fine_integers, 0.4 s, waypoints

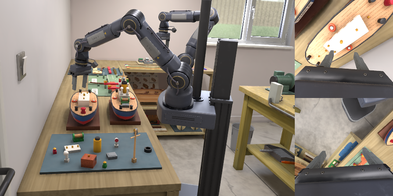R 228 -421 325, 0 1 -100, 43 90 1, 110. L 587 171 169, 12 -6 -99, 40 91 -1, 59. Base. Camera 4 1571 563, 15 -95 -28, -98 -17 6
22758,-42085,32472,6893,30649,113,11000,58716,17080,16906,6230,29480,-493,5947,0,0,0

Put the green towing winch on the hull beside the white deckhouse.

22763,-42055,32434,6891,30642,92,11000,53193,30867,16172,10387,29077,-299,5947,25,-4,-2
